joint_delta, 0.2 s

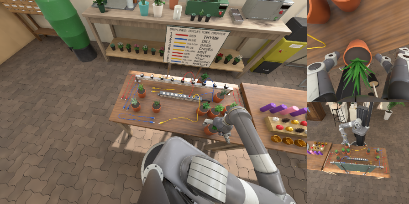R joints 80 112 90 135 124 -134 13, 421 -63 67, 0 0 -100, -1 -100 0, 104, tips 0 -65 176, 30 117 163, 0 63 178, -30 122 159. Torso joints 746. Base. Head 35 61. Camera -6 194 858, 40 28 -87, 57 -82 0

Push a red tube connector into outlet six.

R498492505501507504501501t500499500i500505496m500500500r500503498 B500500500
